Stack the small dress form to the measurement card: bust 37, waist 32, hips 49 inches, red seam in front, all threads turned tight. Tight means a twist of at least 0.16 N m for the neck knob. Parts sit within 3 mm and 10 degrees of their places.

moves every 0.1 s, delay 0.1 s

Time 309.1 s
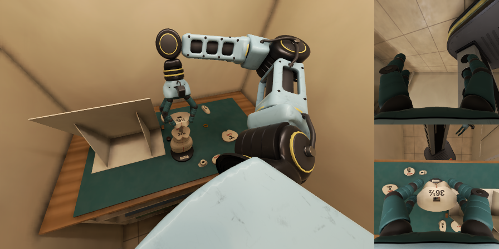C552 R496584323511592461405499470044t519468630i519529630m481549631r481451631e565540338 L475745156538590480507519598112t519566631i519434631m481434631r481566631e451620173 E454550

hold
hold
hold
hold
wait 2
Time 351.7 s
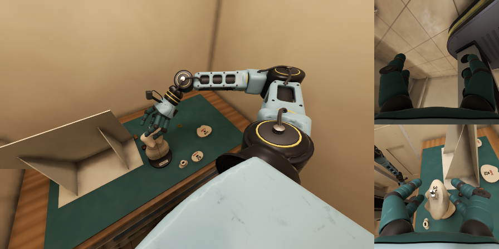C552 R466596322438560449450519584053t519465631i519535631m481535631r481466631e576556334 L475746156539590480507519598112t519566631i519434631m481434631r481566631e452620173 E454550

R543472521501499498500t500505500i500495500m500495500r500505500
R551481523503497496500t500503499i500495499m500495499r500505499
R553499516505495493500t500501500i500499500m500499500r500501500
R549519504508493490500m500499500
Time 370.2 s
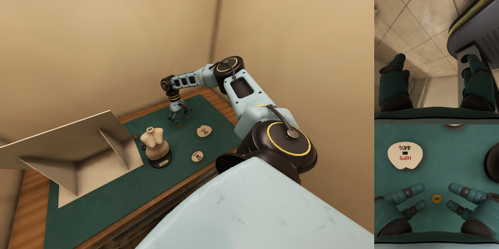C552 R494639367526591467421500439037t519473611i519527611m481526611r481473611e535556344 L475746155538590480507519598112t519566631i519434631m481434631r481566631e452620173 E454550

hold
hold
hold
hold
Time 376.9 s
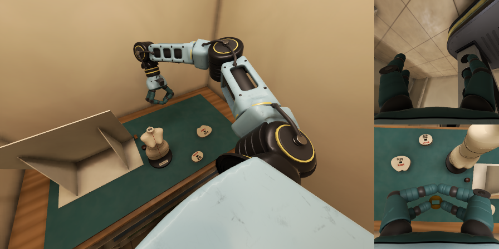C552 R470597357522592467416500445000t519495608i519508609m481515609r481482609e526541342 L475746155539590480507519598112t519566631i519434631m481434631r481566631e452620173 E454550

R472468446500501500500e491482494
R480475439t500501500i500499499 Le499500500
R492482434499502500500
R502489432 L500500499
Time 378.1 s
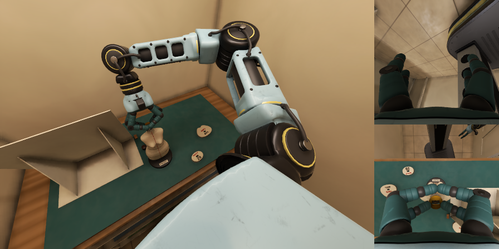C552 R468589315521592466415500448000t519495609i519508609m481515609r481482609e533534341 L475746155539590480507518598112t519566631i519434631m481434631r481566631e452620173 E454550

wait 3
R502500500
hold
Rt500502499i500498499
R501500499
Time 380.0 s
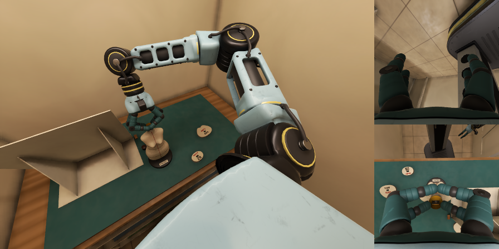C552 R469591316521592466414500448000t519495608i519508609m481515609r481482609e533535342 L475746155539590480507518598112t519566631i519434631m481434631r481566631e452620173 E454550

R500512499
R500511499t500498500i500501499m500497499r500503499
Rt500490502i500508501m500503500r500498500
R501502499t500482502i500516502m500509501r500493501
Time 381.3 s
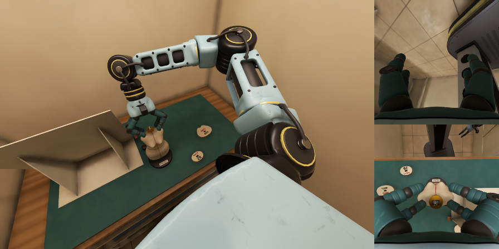C552 R469595316520592466414500448043t519470615i519529614m481529614r481471614e533536342 L475746155539590480507518598112t519566631i519434631m481434631r481566631e452620173 E454550

Rt500468513i500530515m500530515r500470515
Ri500524506m500524506r500476506
Rt500489500
hold
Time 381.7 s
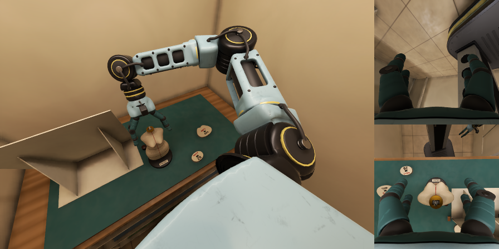C552 R469595316520592466414500448110t519436631i519562632m481562631r481438632e533536342 L475746155539590480507518598112t519566631i519434631m481434631r481566631e452620173 E454550

Rt500499500
R500498500
R498488504
R496476508t500506500i500494500m500494500r500506500
R493463513t500512500i500488500m500488500r500512500
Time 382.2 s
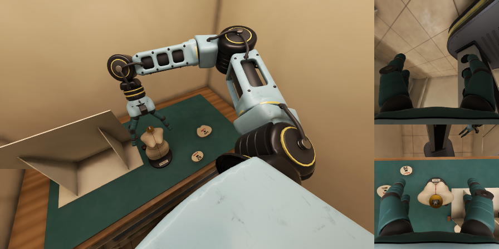C552 R468594316520592465414500448112t519434631i519566631m481566631r481434631e533536342 L475746155539590480507518598112t519566631i519434631m481434631r481566631e452620173 E454550

R492457518499501500500t500512500i500488500m500488500e493484494
R497464528498505499500t500511500i500489500m500489500r500510500
R505477538496509498500t500511500i500489500m500489500r500510500
R512493547495513497500t500511500i500489500m500489500r500510500
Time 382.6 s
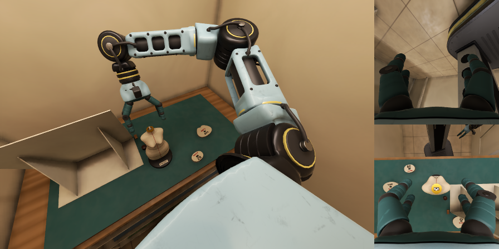C552 R466582322520591464414499449090t519447631i519553631m481553631r481446632e531532341 L475746155539590480507518598112t519566631i519434631m481434631r481566631e452620173 E454550

R516504552494513497500t500511500i500489500m500489500r500510500
R517512553494514497500t500511500i500489500m500489500r500510500
R517517552494514497500t500511500i500489500m500489500r500510500
R515522550494515497500t500505500i500489500m500489500r500510500
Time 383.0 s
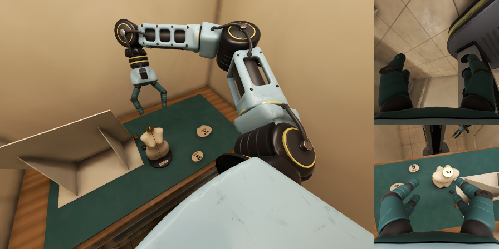C552 R469581337517588456407499462063t519461631i519541632m481541631r481457632e534534341 L475745155538590480507518598112t519566631i519434631m481434631r481566631e451620173 E454550

R513526548494516498500t500505500i500495500m500495500r500510500
R509531544494517498500i500496500m500496500r500505500
R504534538493517498500t500502499i500498499m500498499r500502499
R498537530493518498500t500505499i500491498m500491498r500506498
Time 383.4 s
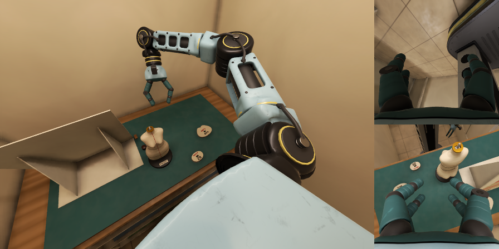C552 R473590355510583445402499481046t519469631i519532632m481532631r481468632e531542343 L475745155538590480507518598112t519566631i519434631m481434631r481566631e451620173 E454550

R493538520493518499500t500501500i500499500m500499500r500502500
R486539510493518500500r500501500
R481540500492518500500
R476540490492518500500t500499500
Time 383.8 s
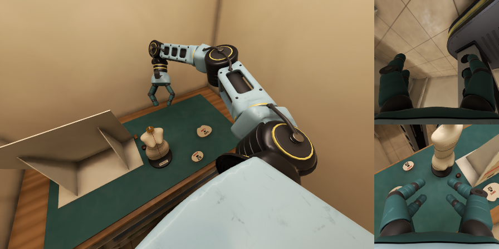C552 R470602361499578437400500501042t519471631i519529631m481529631r481471631e525550343 L475745155538590480507519598112t519566631i519434631m481434631r481566631e451620173 E454550

R472540482493518501500
R469537476493517501500
R468535471494515502500
R467532467494514502500
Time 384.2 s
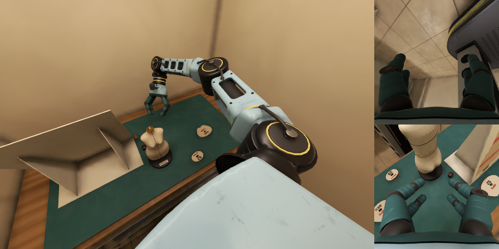C552 R463613357488573432402501518044t519470631i519530631m481530631r481470631e523556342 L475745155538590480507518598112t519566631i519434631m481434631r481566631e451620173 E454550

R467531465495513502500
R467529463495513503500
R468529462495512503500
R470529463495512503500e500513497
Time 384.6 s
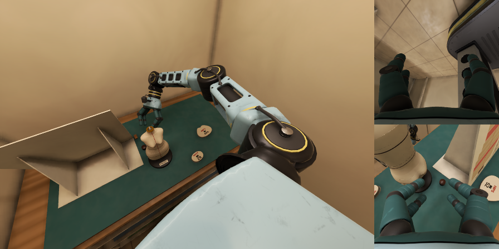C552 R450625345476567430406501534044t519470631i519530631m481530631r481470631e523563342 L475745155538590480507518598112t519566631i519434631m481434631r481566631e451620173 E454550

R473528465495512503500
R479525472496510502500
R486521480497509502500
R493514488
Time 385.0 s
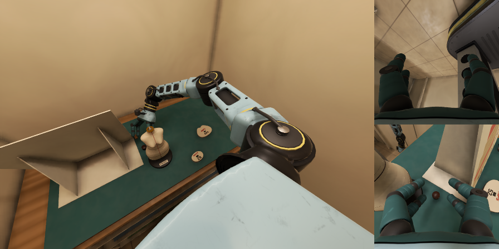C552 R442633336467563430410501544044t519470631i519530631m481530631r481470631e523566341 L475746155539590480507518598112t519566631i519434631m481434631r481566631e452620173 E454550

R497507494499503501500
hold
hold
hold
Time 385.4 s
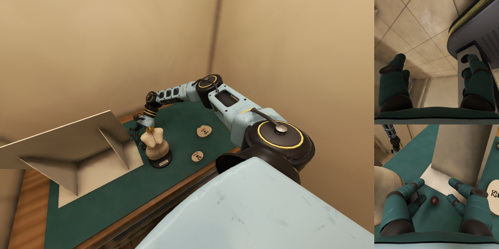C552 R440636333462562431412500548044t519470631i519530631m481530631r481470631e523568341 L475746155539590480507518598112t519566631i519434631m481434631r481566631e452620173 E454550

R503507496
R505515494
R505524494
R504528495
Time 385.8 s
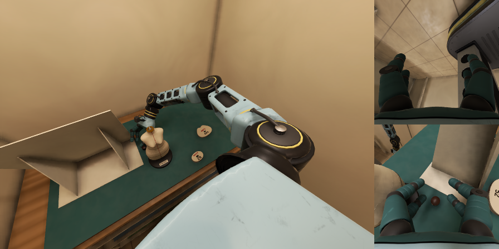C552 R441640332462561431412500548044t519470631i519530631m481530631r481470631e523570340 L475746155538590480507518598112t519566631i519434631m481434631r481566631e452620173 E454550

R502527497
R501522498t500506500i500493500m500494500r500506500
R502516497501501501500t500501500i500497500m500497500r500502500
R501508498t500505499i500492498m500492498r500508499
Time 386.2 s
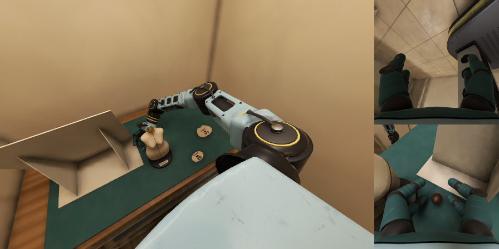C552 R442647331463561430412501548038t519473631i519527631m481528631r481473631e521574338 L475746155539590480507519598112t519566631i519434631m481434631r481566631e452620173 E454550

Rt500508498i500487497m500487497r500513497
Rt500504500i500495500m500496500r500504500
R500500500t500503501i500497501m500497501r500503501
Rt500502501m500503501r500497501
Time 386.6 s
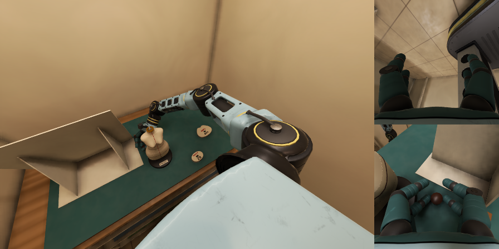C552 R441649331462561431413500549024t519479630i519519630m481521630r481480630e521575338 L475746155538590480507518598112t519566631i519434631m481434631r481566631e452620173 E454550

Rt500501500i500498500m500498500r500502500
Rt500505498i500491497m500491497r500509497
R501497500t500508497i500486495m500485495r500515495
R501495500t500507498m500487496r500513496
R501491499i500493498
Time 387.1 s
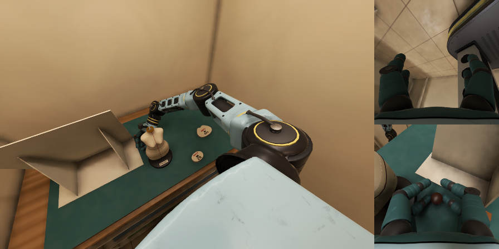C552 R442649331461561431413500549012t519484629i519512629m481519630r481481630e521575338 L475746155538590480507518598112t519566631i519434631m481434631r481566631e452620173 E454550

R500488499t500495503i500511504m500500501r500500501
R500487499
R501487499t500495502
R501490500i500505501
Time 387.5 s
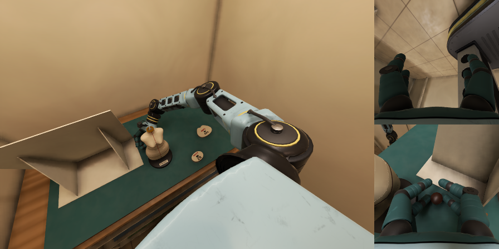C552 R441645331461562431413499549017t519483631i519516630m481520631r481480631e522573340 L475746155539590480507518598112t519566631i519434631m481434631r481566631e452620173 E454550

R501494499m500498500r500502500
hold
hold
Rm500497499r500503499
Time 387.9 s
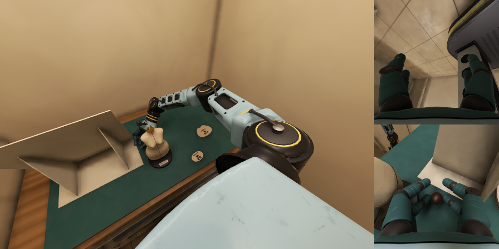C552 R442643331461562431413500549021t519481631i519519631m481520632r481480632e523572340 L475746155539590480507518598112t519566631i519434631m481434631r481566631e452620173 E454550

hold
R502493502500498500500
R505483506500495500500r500503499
R509472512500492500500m500497499
R514463519500489500500r500504499
R519458522500488500500m500496499
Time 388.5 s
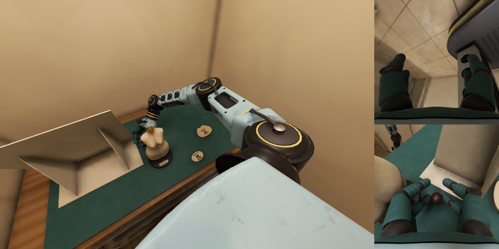C552 R443639333464562430411499545021t519481631i519519631m481520631r481480631e523570340 L475746155539590480507518598112t519566631i519434631m481434631r481566631e452620173 E454550

R521455524500487500500
R523454522500486499500
R523453519500485499500
R523451515500484499500m500496499r500504499
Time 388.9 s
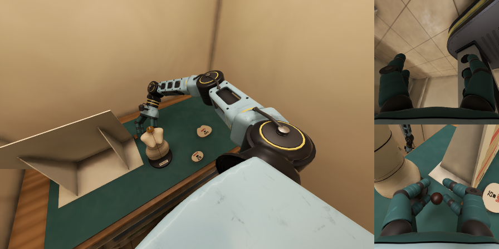C552 R450624341476562425405500531021t519481631i519519631m481519631r481481631e522563342 L475746155539590480507519598112t519566631i519434631m481434631r481566631e452620173 E454550

R523449510499484500500
R522448504499483500500m500495499r500505499
R521448497499483500500
R519449489500482499500r500505498
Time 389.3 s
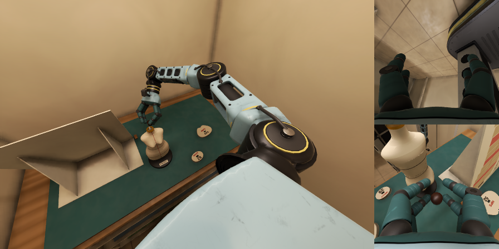C552 R457608345489562422401500514021t519481631i519519631m481519631r481481631e523556342 L475746155539590480507519598112t519566631i519434631m481434631r481566631e452620173 E454550

R517450482500482499500
R514452475500482499500
R512454468500483500500e506476501
R509459463499483500500e505474498
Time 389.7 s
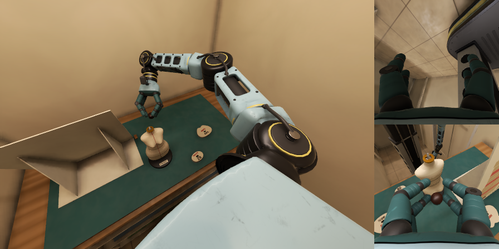C552 R462594341502562421400500497021t519481631i519519631m481519631r481481631e525550343 L475746155539590480507519598112t519566631i519434631m481434631r481566631e452620173 E454550

R506465459499483500500r500505499e500472496
R504475462499484499500m500494498e495475495
R502486470500487499500e492481495
R501494481500491500500e491489497
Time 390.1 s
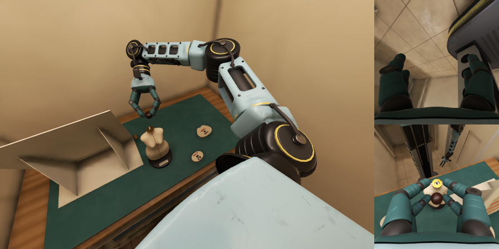C552 R465582328518562424403500477021t519481631i519519631m481519631r481481631e525540342 L475746155538590480507518598112t519566631i519434631m481434631r481566631e452620174 E454550

R501499490499495500500
Rr500506498
hold
hold
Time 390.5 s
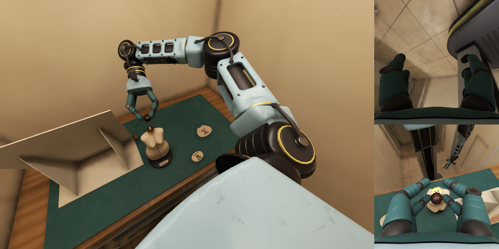C552 R465581325523561424404500471021t519481631i519519631m481519631r481481631e524539341 L475746155539590480507518598112t519566631i519434631m481434631r481566631e452620173 E454550

R502500494
R503500489r500506498
R505500487
R505501487m500494498
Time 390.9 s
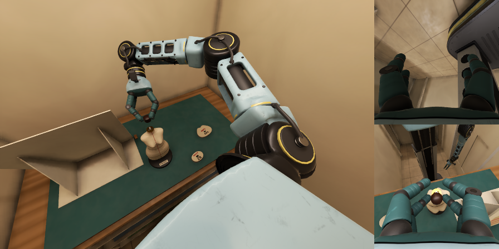C552 R465582323523561424404500471021t519481631i519519631m481519631r481481631e525539341 L475746155539590480507518598112t519566631i519434631m481434631r481566631e452620173 E454550

R505502489r500507499
R504502490
R503502492501500500500
R502502494r500507498
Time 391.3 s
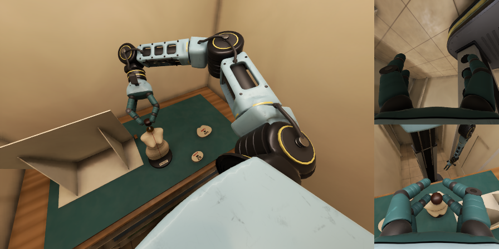C552 R466582320523561424404500471021t519481631i519519631m481519631r481481631e527539342 L475746155538590480507518598112t519566631i519434631m481434631r481566631e452620173 E454550

R501502496
R501502498
R501503499
R501503499
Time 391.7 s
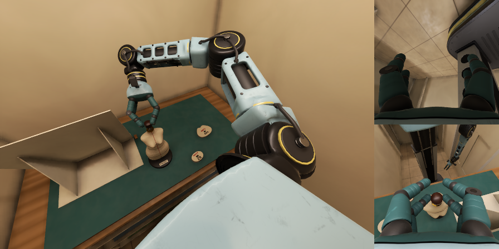C552 R467583318523562425404500471021t519481631i519519631m481519631r481481632e528539342 L475746155539590480507518598112t519566631i519434631m481434631r481566631e452620173 E454550

R501504499m500493498
R501506499r500507497
R501507499
R501507499t500494500i500506500m500499499r500501498
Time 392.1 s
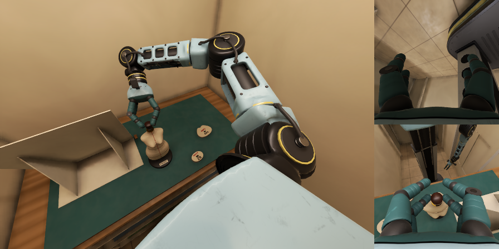C552 R467585318523562425404500471021t519481631i519519631m481519631r481481631e528540342 L475746155539590480507518598112t519566631i519434631m481434631r481566631e452620173 E454550

Rt500493500i500507500m500501499r500498498
R501501499m500502499r500497499
Rm500503499r500497499
Rm500504500r500496500
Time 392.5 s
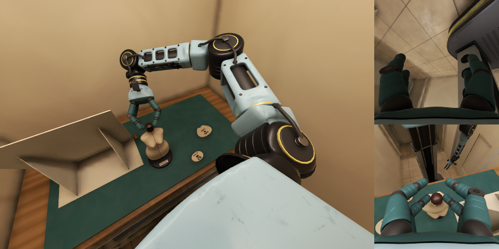C552 R467586318523562425404500471033t519475631i519524631m481520631r481479630e528540342 L475746155539590480507518598112t519566631i519434631m481434631r481566631e452620173 E454550

R500499500504500502500m500504501r500496501
R500499501508500503500m500503501
R500499502514500505500
R500499502518500505500r500499501
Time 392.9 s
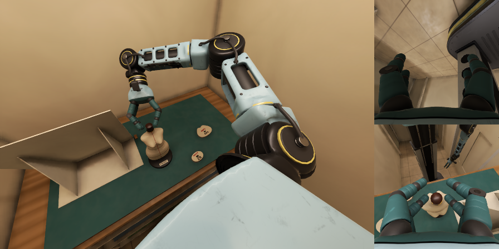C552 R467586319522566428404500471035t519474631i519526631m481525631r481475630e529538342 L475746155539590480507519598112t519566631i519434631m481434631r481566631e452620173 E454550

R500500502521500506500
R500500502522500507500
R499501503523500507500
R499501503523500507500
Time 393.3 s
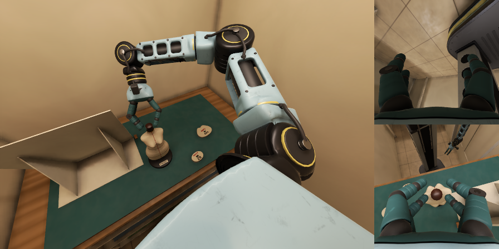C552 R466587320517582445404500471035t519474631i519526631m481525631r481474631e533533341 L475746155539590480507518598112t519566631i519434631m481434631r481566631e452620173 E454550

R499501504523500507500
R499501504523500507500
R499502504523500507500
R499502503523500507500e509482493
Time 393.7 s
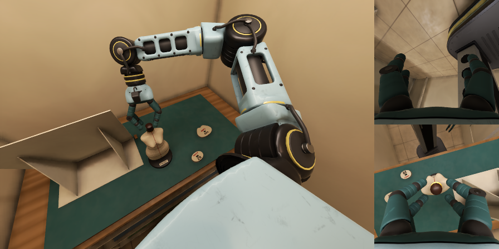C552 R466588322511593464404500471035t519474631i519526631m481525631r481474631e536530340 L475746155539590480507518598112t519566631i519434631m481434631r481566631e452620173 E454550

R499502503522500507500e506473488
R499502502520500506500e503461480
R500502502517500505500e500457476
R501501502513500504500e498461476
